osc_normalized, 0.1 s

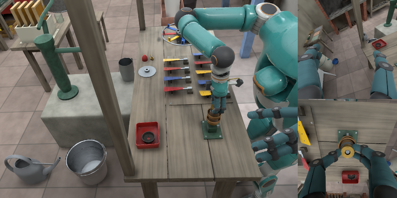R 353 -18 974, -2 0 -100, 21 98 0, 24, tips 0 -21 145, 12 20 146, -12 20 146. L 462 300 1268, 84 -33 -42, -50 -77 -39, 126, tips 0 75 145, 12 -74 147, -12 -74 147. Camera 715 518 1657, -13 -69 -71, -96 27 -9

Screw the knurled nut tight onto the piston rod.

[-0.003, 0.001, -0.001, -0.002, 0.009, -0.312, 0.86, 0.000, 0.006, -0.006, 0.000, -0.007, 0.000, 0.000, 0.000, 0.000, 0.000, 0.000, 0.000, 0.000, 0.000, 0.000, -1.00, 0.000, 0.000, 0.000, 0.000, 0.000, 0.000, 0.000, 0.000, 0.000]
